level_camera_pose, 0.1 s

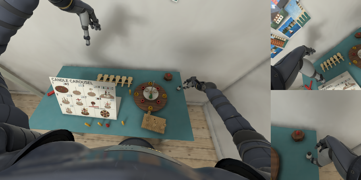R 398 676 465, -39 91 17, 40 0 92, 20, tips 15 23 124, 15 72 126, 7 44 74, -10 41 65, -21 39 60. L -180 238 429, 0 100 0, -15 0 -99, 96, tips 15 12 123, 21 -106 124, 4 -106 125, -13 -107 122, -28 -104 102. Base. Camera 753, 0 85 53, 100 0 0
R599669366461591517540500592020t500500500i500500500m500500500r500500500l500500500 L455559357500600500485500401096t500500500i500500500m500500500r500500500l500500500 B500500500

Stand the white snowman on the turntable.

R599671366461591517540500591020m500499500r500500499
